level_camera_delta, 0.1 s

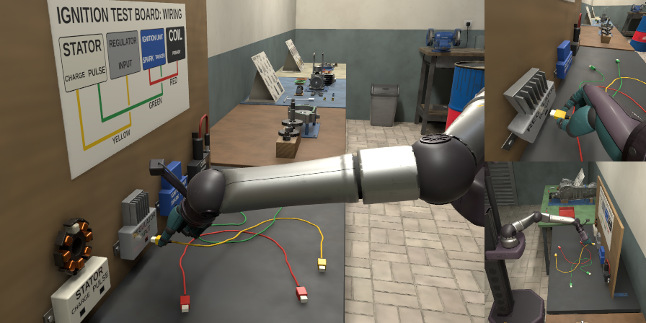R -158 442 808, -57 81 13, 22 0 98, 5, tips 16 33 124, 15 61 126, 7 46 62, -10 43 56, -22 42 51. Base. Camera 515, 0 32 95, 100 0 0

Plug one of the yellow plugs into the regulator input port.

R499499499501501500495t501508498i501491498m500500500r500500500l500500500 B500500500
